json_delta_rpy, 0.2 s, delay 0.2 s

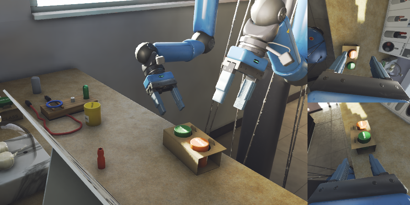R 406 3 78, 8 79 -61, 100 -10 0, 61. L 424 244 201, 42 1 -91, 90 -9 42, 70. Base. Camera 961 672 499, -53 -74 -42, -82 58 2

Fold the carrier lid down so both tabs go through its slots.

{"right": {"position": {"x": 2.4, "y": -26.0, "z": 28.5}, "grip": 0.74}}
